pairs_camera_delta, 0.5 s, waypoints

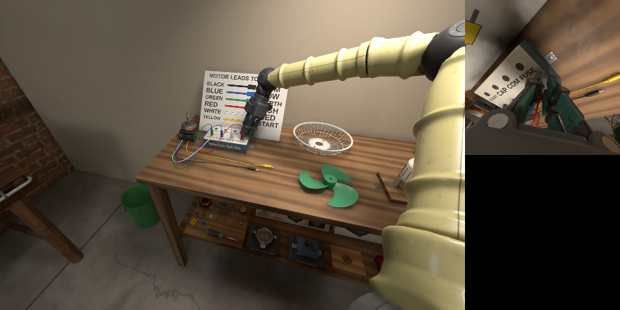R 64 -100 839, -32 81 50, 32 59 -74, 11. Head -21 37. Camera 509, 0 -80 -61

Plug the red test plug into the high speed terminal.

position x=+0 y=+7 z=+6 rotation rx=+0.0 ry=+0.4 rz=-0.5 grip=-11 | head pan=+0.1 tilt=+0.0
